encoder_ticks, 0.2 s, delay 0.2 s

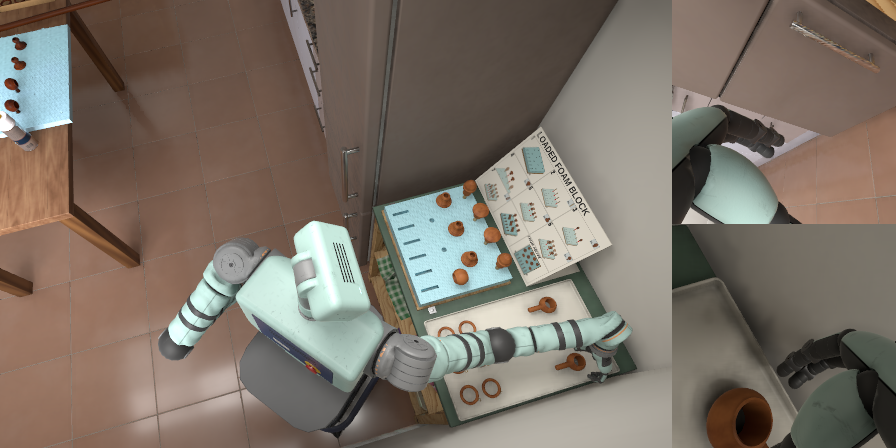R joints 44 37 52 50 7 -123 105, 390 -672 894, -2 24 -97, -49 -85 -20, 67, tips 13 -1 104, 20 79 105, 5 79 105. L joints -57 17 0 109 6 0 -6, 83 383 693, 17 29 -94, -98 8 -16, 81, tips 13 10 103, 18 -89 104, 3 -90 105. Torso joints 287. Base. Camera -126 -200 2216, 33 26 -91, 57 -82 -3
2551,2470,2644,2616,2125,648,3237,67,13,-1,104,20,79,105,5,79,105,1398,2245,2048,3285,2115,2045,1982,81,13,10,103,18,-89,104,3,-90,105,287,0,0,2048

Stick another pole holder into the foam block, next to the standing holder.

2533,2463,2625,2578,2119,708,3238,68,13,-1,104,20,79,105,5,79,105,1398,2245,2048,3285,2115,2045,1982,81,13,10,103,18,-89,104,3,-90,105,287,0,0,2048
